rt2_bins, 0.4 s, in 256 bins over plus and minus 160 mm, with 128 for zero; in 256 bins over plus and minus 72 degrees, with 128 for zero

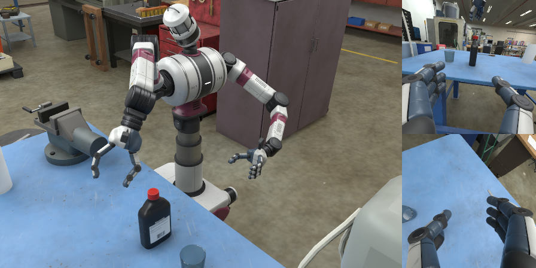R 530 -725 1284, 19 -62 -76, -62 -68 39, 68, tips 0 -44 145, 23 42 146, 0 42 146, -23 42 146. L 510 -121 1019, 7 -100 4, -100 -7 3, 90, tips 0 54 145, 23 -53 147, 0 -53 147, -23 -53 147. Camera 1288 -1098 1902, -63 59 -51, 68 73 1

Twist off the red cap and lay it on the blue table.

0 113 202 75 172 136 103 118 128 128 128 128 128 128 128 128 128 128 128 128 110 127 97 131 126 120 72 128 128 128 128 128 128 128 128 128 128 128 128
